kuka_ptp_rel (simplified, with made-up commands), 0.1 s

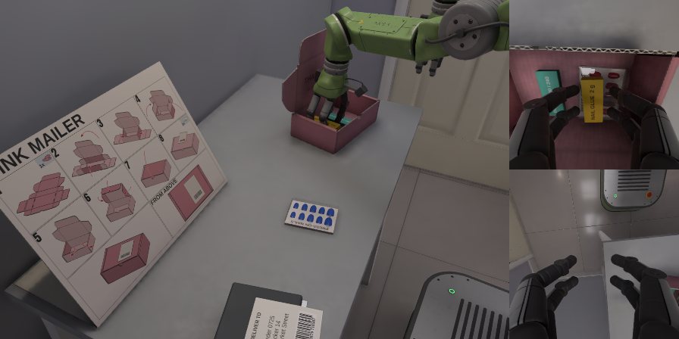R joints 17 -26 56 78 54 -139 -54, 411 -299 120, 0 0 -100, 0 100 0, 50, tips 19 -33 147, 18 33 147, -18 33 147, -18 -34 147. L joints -21 24 32 25 27 -92 -51, 588 7 36, 7 -1 -100, 17 99 0, 43, tips 19 29 146, 18 -30 146, -18 -30 146, -18 29 146. Torso joints 781. Base. Camera 246 939 612, 41 -68 -60, -86 -52 0

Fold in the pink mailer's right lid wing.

R: GRIP(50.0)
L: PTP_REL {A1 0.04, A2 0.06, A3 0.08, A4 -0.03, A5 0.07, A6 -0.16, A7 0.02}
L: GRIP(42.5)
